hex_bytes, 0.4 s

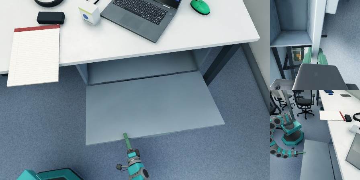R -53 1166 200, -31 27 91, 4 96 -28, 16. Camera 1514, 0 92 38, 100 0 0

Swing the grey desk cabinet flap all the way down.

812B1381F9EF7FB794FFF
